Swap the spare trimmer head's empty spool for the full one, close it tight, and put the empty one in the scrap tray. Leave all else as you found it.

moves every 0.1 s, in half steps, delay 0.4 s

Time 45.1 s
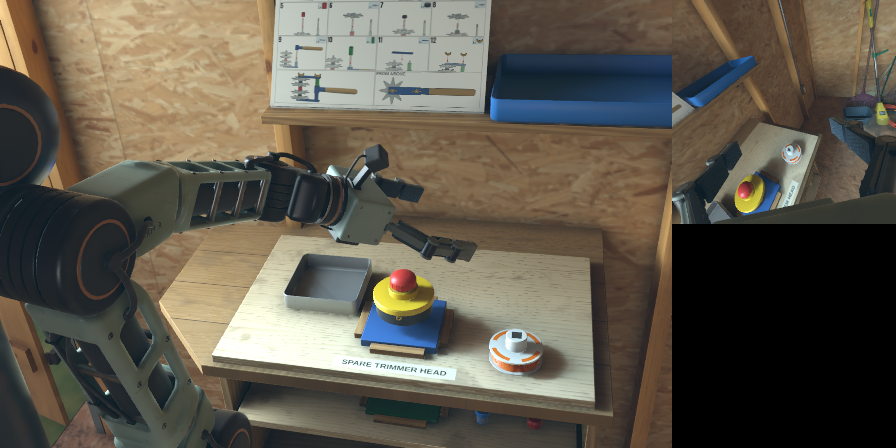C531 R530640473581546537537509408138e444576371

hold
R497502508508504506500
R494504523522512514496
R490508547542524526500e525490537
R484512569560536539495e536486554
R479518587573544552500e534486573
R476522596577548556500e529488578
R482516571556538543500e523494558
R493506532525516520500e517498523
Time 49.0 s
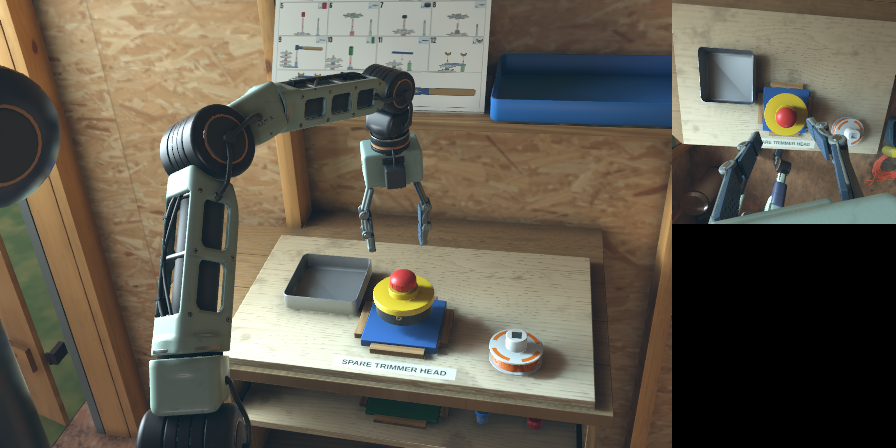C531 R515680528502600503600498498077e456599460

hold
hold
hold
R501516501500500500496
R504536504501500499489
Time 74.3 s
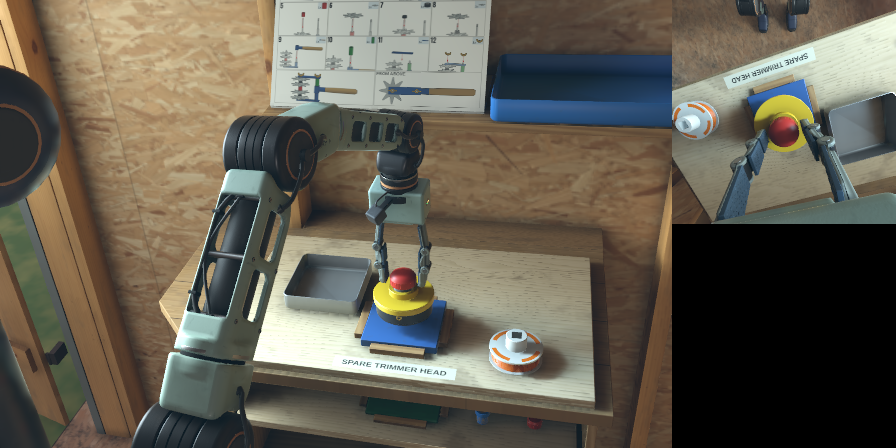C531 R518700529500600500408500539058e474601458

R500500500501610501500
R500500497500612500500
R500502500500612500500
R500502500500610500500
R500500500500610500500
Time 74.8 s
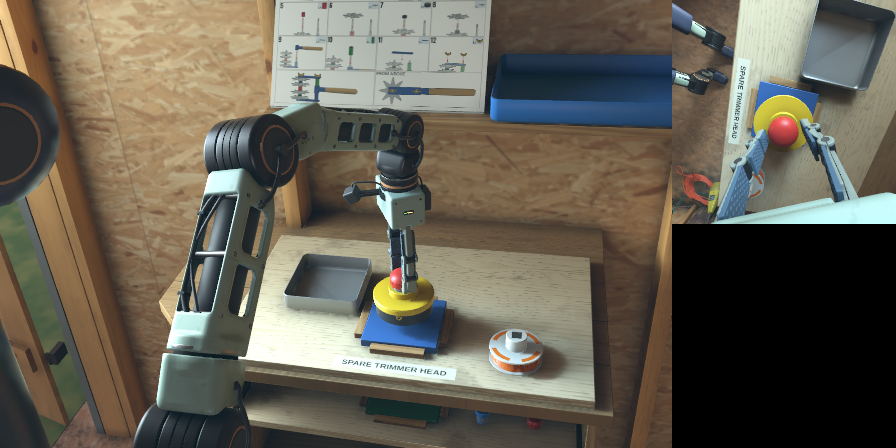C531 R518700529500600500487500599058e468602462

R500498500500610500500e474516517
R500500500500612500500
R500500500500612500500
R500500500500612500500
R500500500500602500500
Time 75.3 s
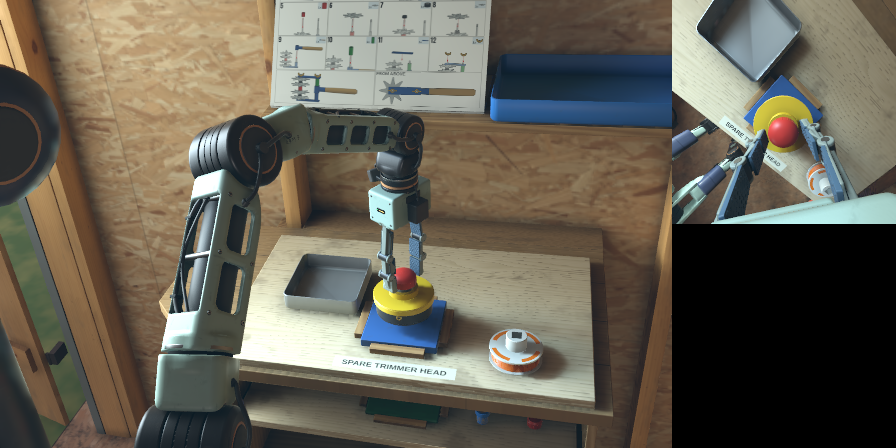C531 R518700529500600500579500561058e463605465

R500502500500586500500
R500500500500560500500
R500500500
R500500500500506500500
hold
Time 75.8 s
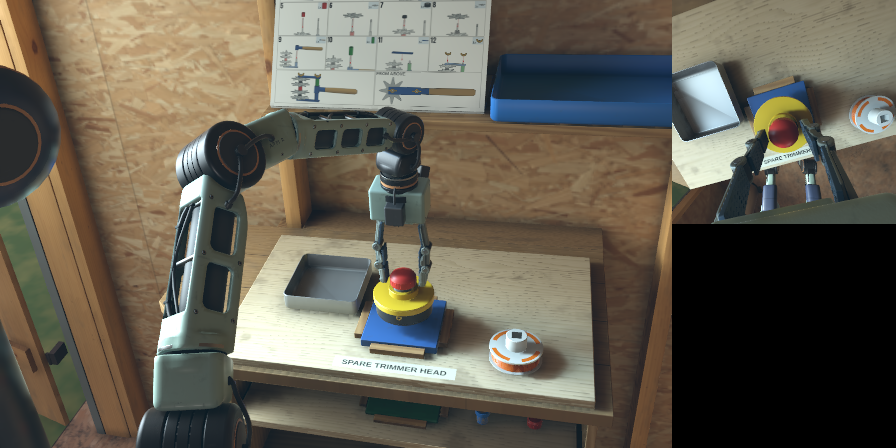C531 R518699529500600500593500464058e457609469

R500500500500500500477
hold
hold
hold
hold
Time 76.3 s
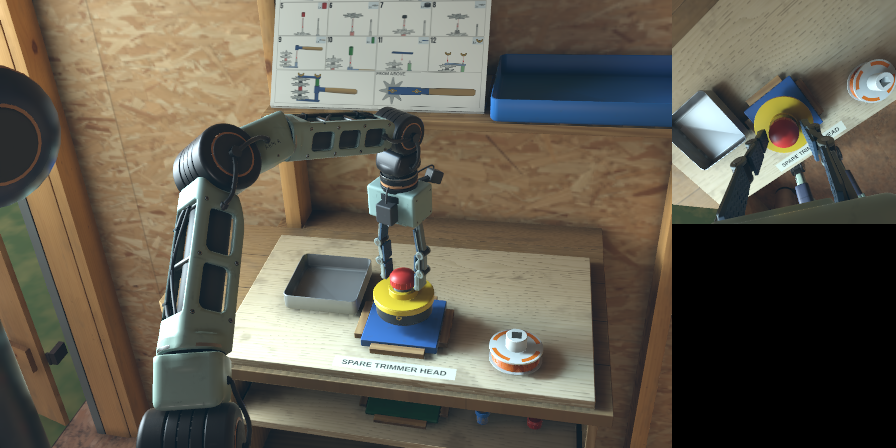C531 R518700529500600500580500440058e455610470

hold
hold
hold
R500500500500468500500
R500500500500436500500
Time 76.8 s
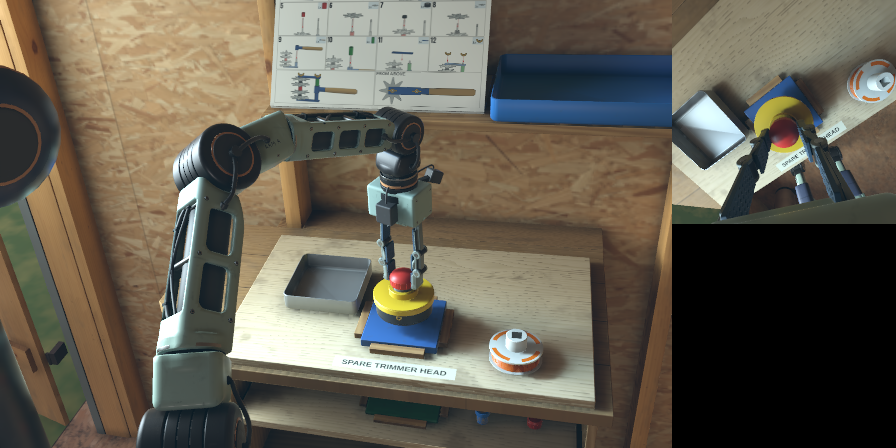C531 R518699529500600500580500440045e455610470

R501500499500412500500
R501500499500396500500e516488490
R501500499500390500500
R501500499500390500500
R501500499500390500500
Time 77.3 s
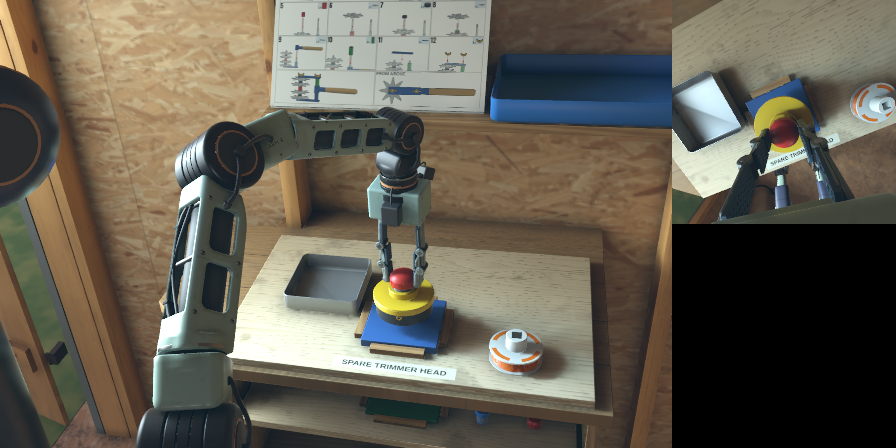C531 R517699529500600500595500468045e457609469

R501500499500388500500
R503500500500390500500
R503498500500390500500
R503498500501388499500
R503498500501388499500
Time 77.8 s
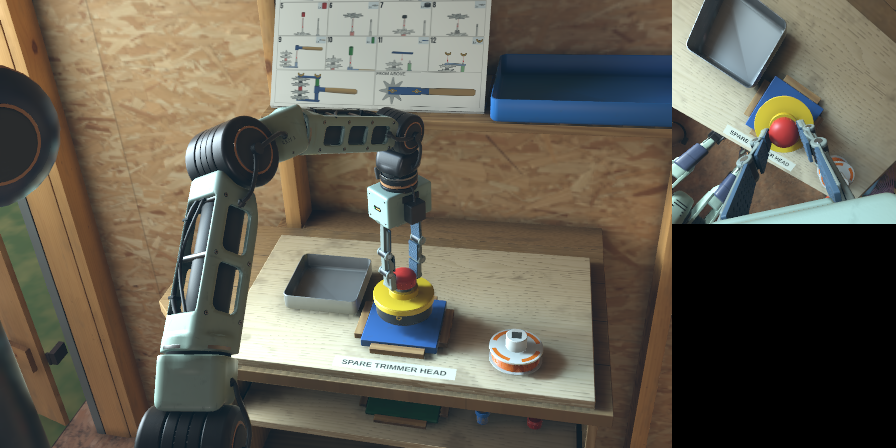C531 R517700529500600500576500565045e462605466

R503498500501388499500
R501498501501390499500
R501498501501388499500
R501498501501388499500
R501498501501390499500e516496490
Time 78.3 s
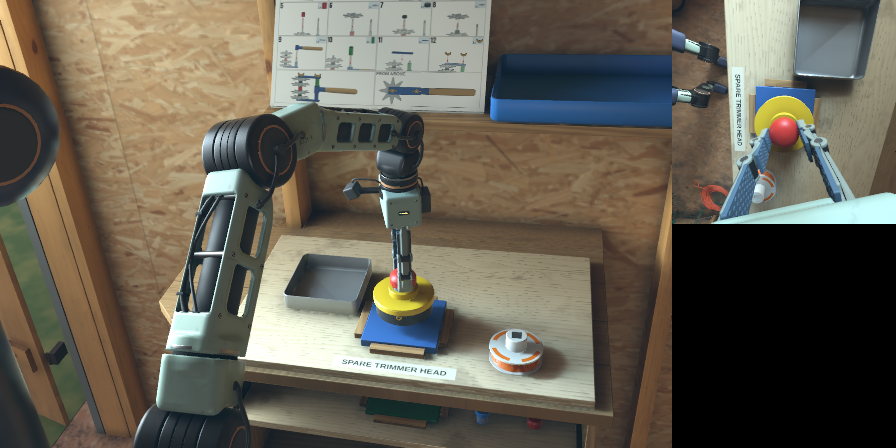C531 R517700529500600500483500598045e468602462

R501498501501388499500
R501498501501390499500
R501498501501390499500
R501498501501390499500
R501498501501390499500
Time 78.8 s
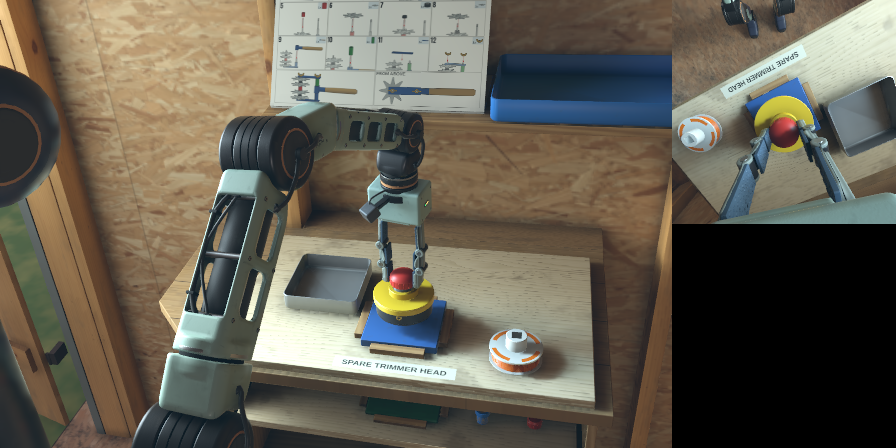C531 R517700529500600500406500534045e474601458

R501498501501390499500
R500496503501390499500
R500496503501390499500
R500496503501390499500
R501496501501388499500
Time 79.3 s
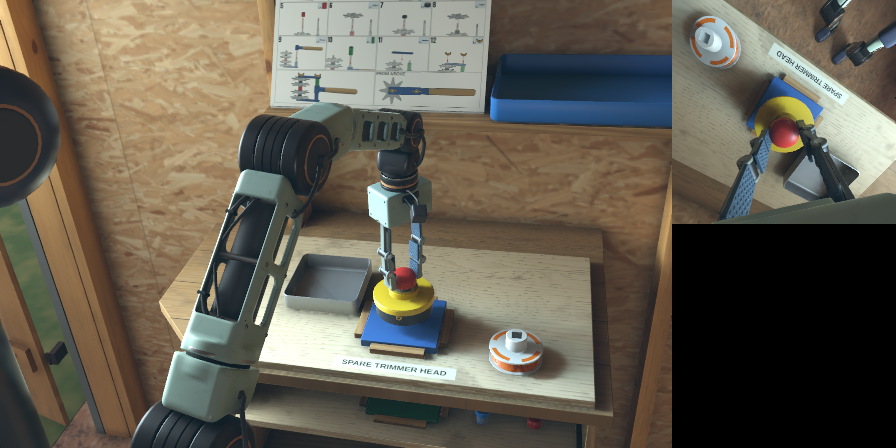C531 R518700529500600499423499437045e480601455

R501496501501388499500
R500494500501390499500
R500494500501392499500
R500494500500404500500
R500494500500424500500
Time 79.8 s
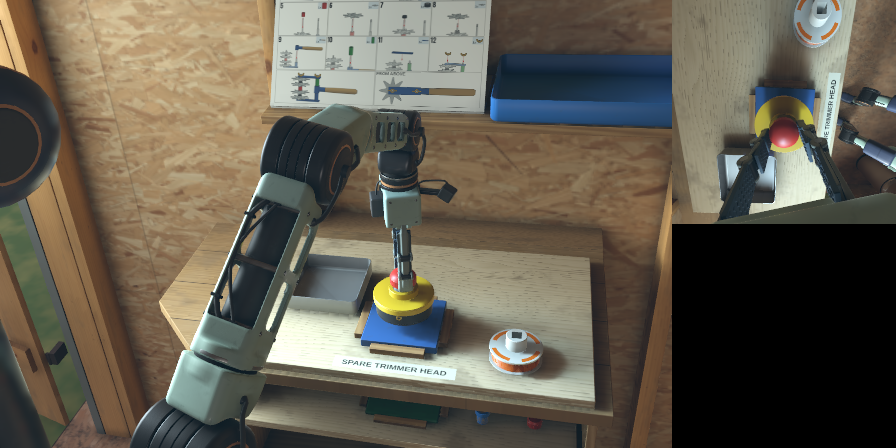C531 R518700529500600499516499401045e487601452

R500494500501456499500
R500498500
hold
hold
R499492499
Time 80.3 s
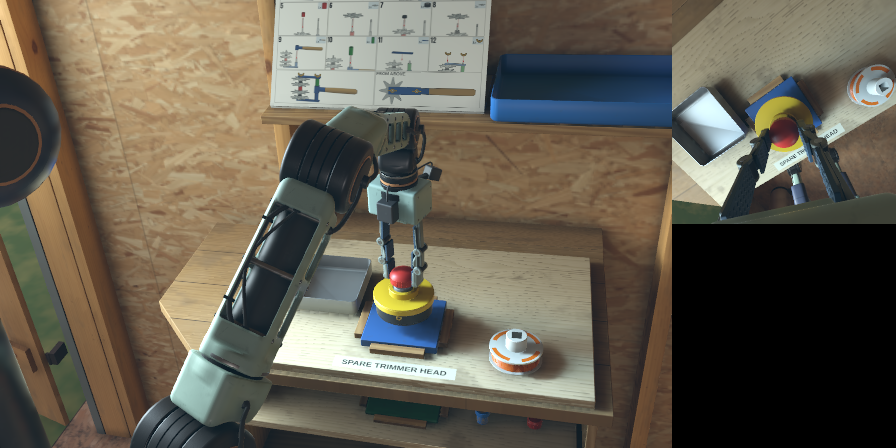C531 R518699529500600500585500447045e493602449

R496482499
R482476496
R466478494e477478491
R446490488499500501500e470474490
R431506486
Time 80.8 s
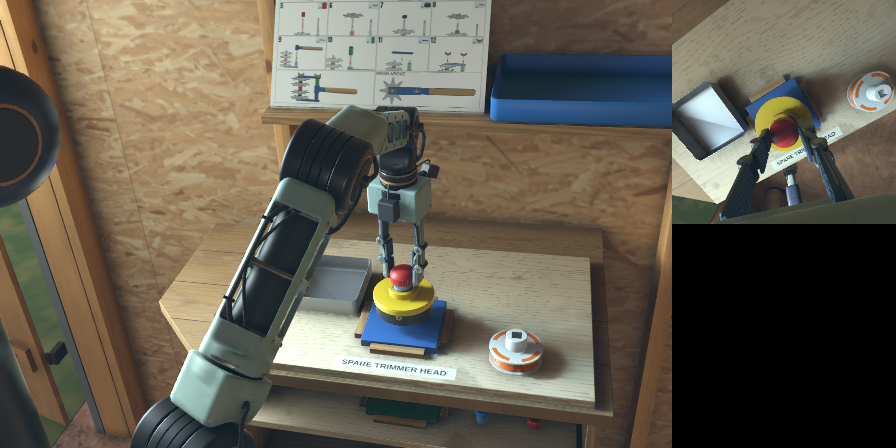C531 R518697529501600500586499449045e493602449

R424530485
R420550483
R418564482
R421566485
R428568486
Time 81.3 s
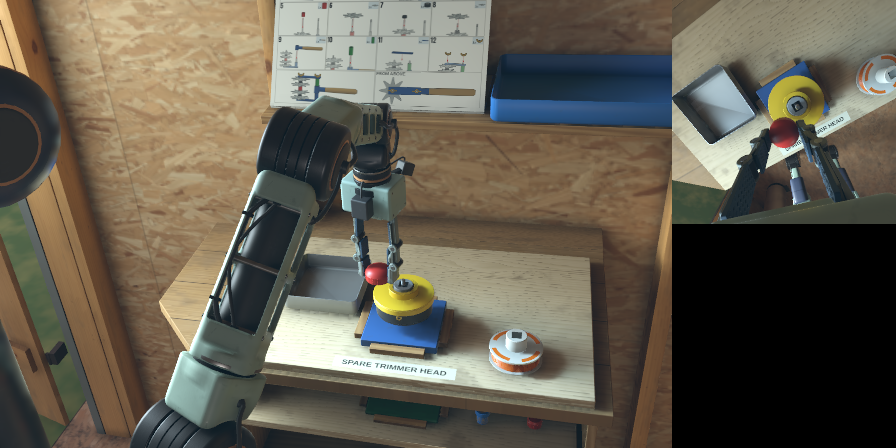C531 R505695527500600500586500449045e487596446

R435568488
R453564490
R468556493
R483544497
R494530500
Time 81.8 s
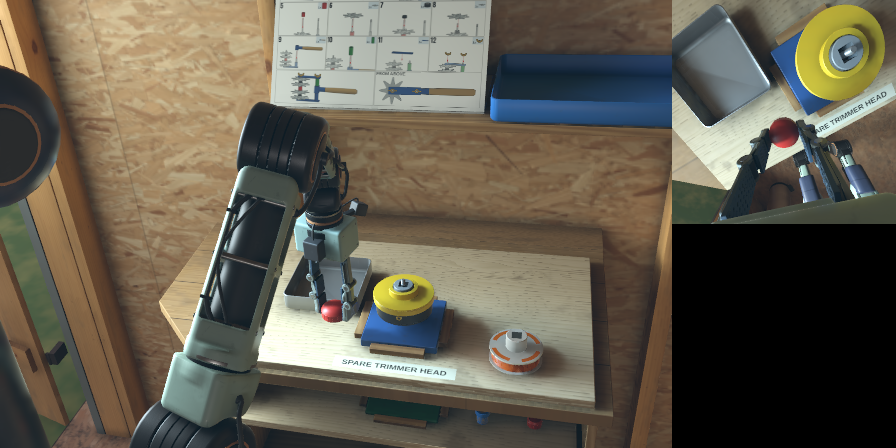C531 R484713522500600500586499449045e481595448

R500518500
R500510500
hold
hold
R500500500
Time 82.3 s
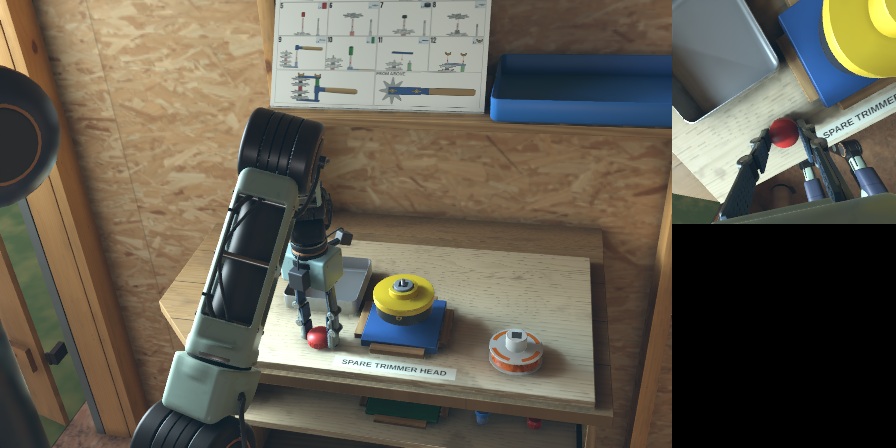C531 R478725521500600500586500449045e479599453

hold
hold
hold
R500500500500500500518
hold
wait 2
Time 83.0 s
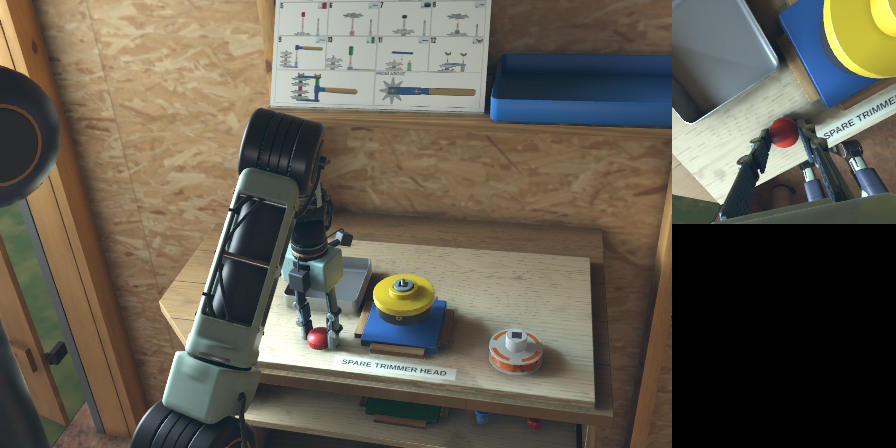C531 R478725521500600500586500449045e479599454

R500498500
R500492500
R501480499
R503462500503500500500
R510450502506502497500
